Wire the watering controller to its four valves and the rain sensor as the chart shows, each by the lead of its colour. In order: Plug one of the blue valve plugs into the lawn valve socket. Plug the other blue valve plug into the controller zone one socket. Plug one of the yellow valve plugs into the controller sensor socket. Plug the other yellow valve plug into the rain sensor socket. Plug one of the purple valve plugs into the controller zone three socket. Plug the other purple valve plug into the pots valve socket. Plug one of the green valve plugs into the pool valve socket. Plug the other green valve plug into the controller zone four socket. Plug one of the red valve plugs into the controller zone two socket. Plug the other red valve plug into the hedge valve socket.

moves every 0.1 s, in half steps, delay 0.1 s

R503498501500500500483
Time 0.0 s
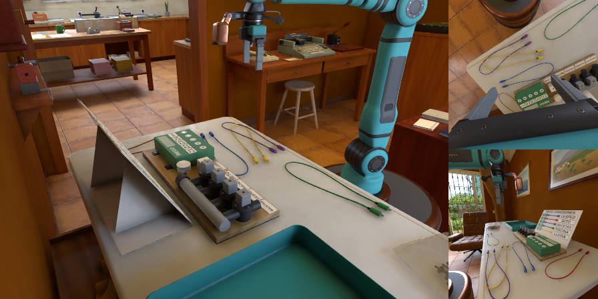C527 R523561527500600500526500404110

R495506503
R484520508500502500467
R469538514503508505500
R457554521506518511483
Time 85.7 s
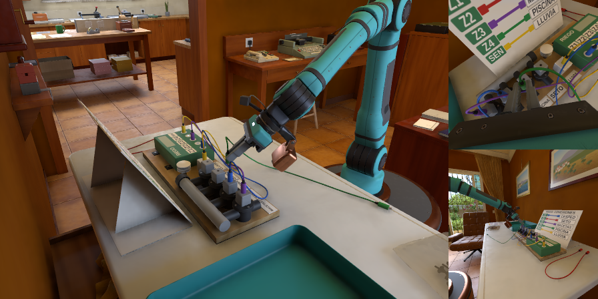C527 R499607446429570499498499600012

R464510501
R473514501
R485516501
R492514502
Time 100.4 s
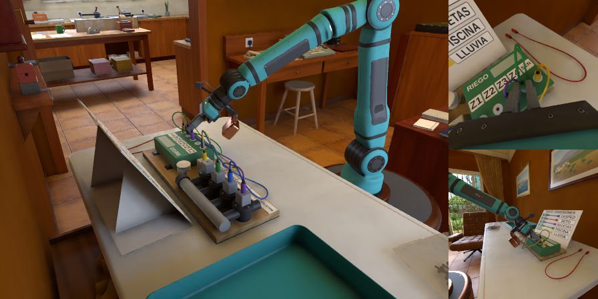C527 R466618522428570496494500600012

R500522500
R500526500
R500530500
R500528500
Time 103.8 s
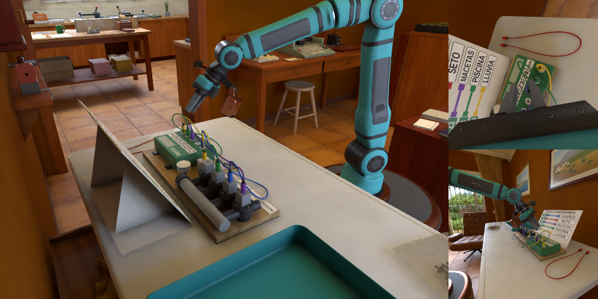C527 R464599520443581489542540581024

R442504493465534485500
R442506493465534485500
R442504493465534485500
R442506493465534485500
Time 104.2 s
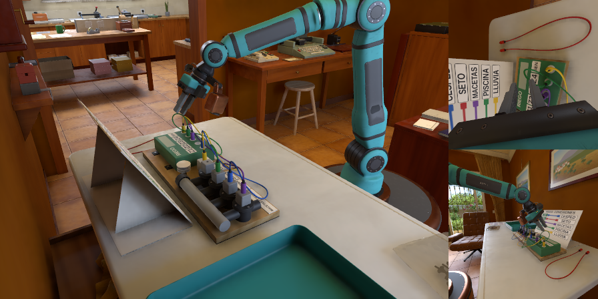C527 R456600519447583485558549566024

R442506493465534485500
R440504494465534485500
R440504494465534485500
R440504494465536485500
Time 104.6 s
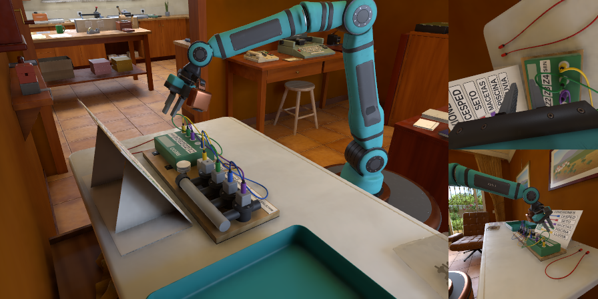C527 R445602518451584478574554540024

R442506493465534485500
R442506493465534485500
R440504494463534486500
R441506495463534486500
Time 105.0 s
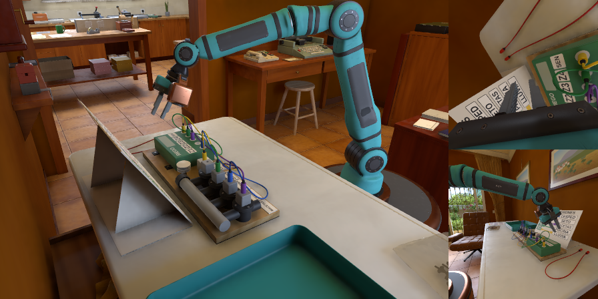C527 R436603517454583470584552515024

R441504495465534485500
R441506495465534485500
R442506493465534485500
R442508493465536485500
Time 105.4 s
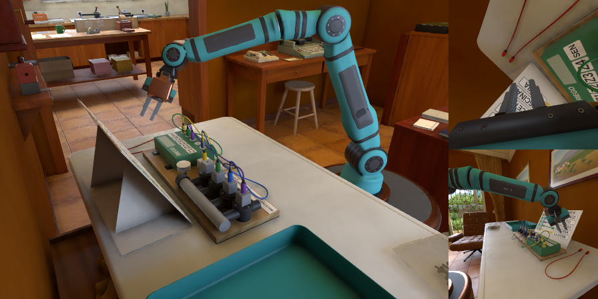C527 R426604516455581463589545489024

R442510493465536485500
R443514494465534485500
R443518494466534487500
R447522494466534487500
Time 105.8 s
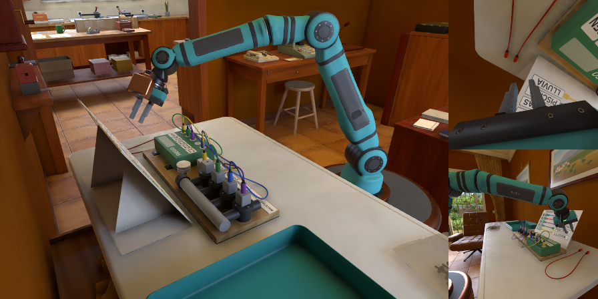C527 R417607515454578457588533465024

R449526493466534487500
R452530491465534485500
R455536492465534485500
R457544491463534486500
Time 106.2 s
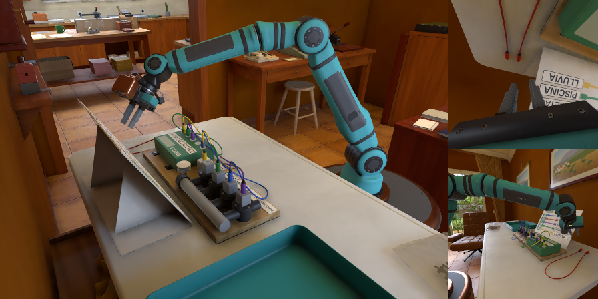C527 R410611514452574452582519447024

R461550491466534487500
R466562491471530488500
R470566491477522492500
R479564491486514494500
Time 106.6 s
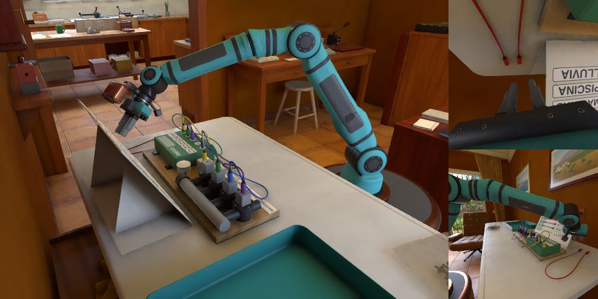C527 R403622512449568448572502431024

R485554492
R494534494
R498518496
hold
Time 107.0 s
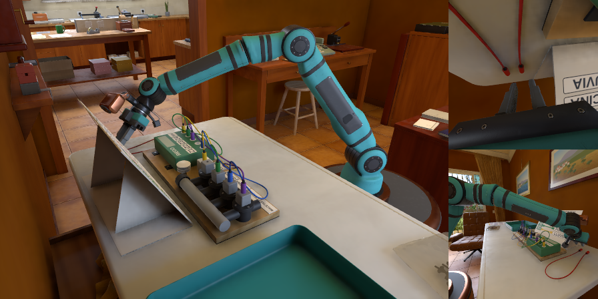C527 R402628512448568447571500430024

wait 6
R504496498
hold
hold
R491510487500506500500
R481526476500512500500
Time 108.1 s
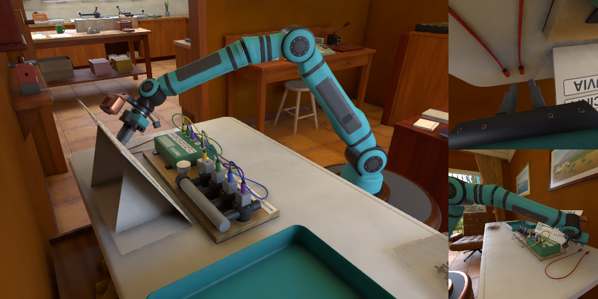C527 R402628511448568448571500429024

R476544472500516500500
R477552474501516502500
R486548482501512502500
R493538490
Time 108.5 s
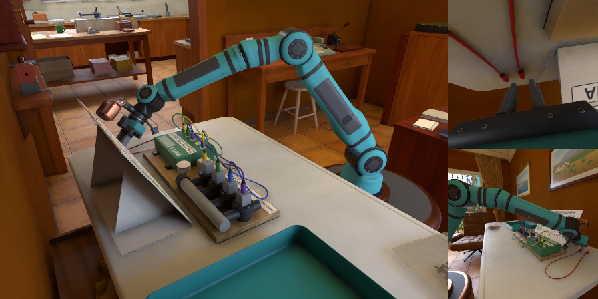C527 R398635508444568452565500424024

R498522496
R502510499500502500500
R502502499
R502498499500500500476
